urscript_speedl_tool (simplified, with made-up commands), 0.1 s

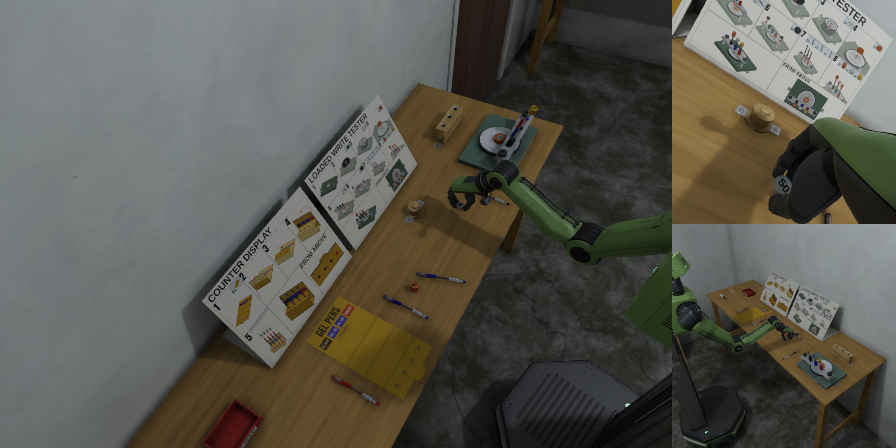R 256 1239 959, -1 100 0, -76 -1 65, 17, tips 15 30 125, 24 62 126, 6 63 126, -10 41 59. Base. Camera 1294, -9 80 59, 99 11 0

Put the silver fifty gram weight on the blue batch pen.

speedl(in_tool([-0.044, 0.003, -0.219, -0.01, 0.01, 0.09]), a=5)
rq_move(250)
set_thumb([0.009, 0.016, -0.008])
set_index([0.002, -0.013, -0.001])
set_middle([-0.008, -0.010, -0.009])
set_ring([0.000, 0.000, 0.000])
set_base([0.000, 0.000, 0.00])
